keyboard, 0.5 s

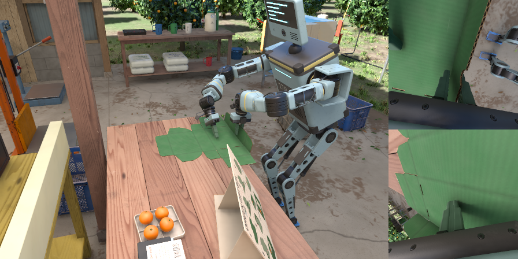R 135 818 1406, 27 78 -56, -36 62 70, 0. L 265 795 1407, -4 100 -2, 96 4 26, 16. Base. Camera 835, 0 48 87, 100 0 0

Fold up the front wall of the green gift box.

L> f1 l1 x16
